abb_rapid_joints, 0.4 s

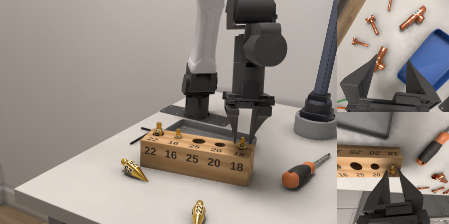R joints 41 13 98 56 93 15, 317 -71 882, 20 11 -97, -44 90 1, 26. L joints -32 -8 123 53 63 85, 347 343 913, 39 -29 -88, -86 -45 -23, 75. Camera 1090 208 1227, -81 -47 -34, -51 86 3
T_ROB_R: MoveAbsJ [41.2,13.4,97.6,56.2,92.7,14.6], vmax, fine, tool0;
T_ROB_R: g_MoveTo 26.1;
T_ROB_L: MoveAbsJ [-32.0,-8.2,123.4,53.5,63.4,84.9], vmax, fine, tool0;
T_ROB_L: g_MoveTo 75.0;

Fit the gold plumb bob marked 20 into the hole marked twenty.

T_ROB_R: MoveAbsJ [41.2,13.2,94.4,61.0,92.7,14.7], vmax, fine, tool0;
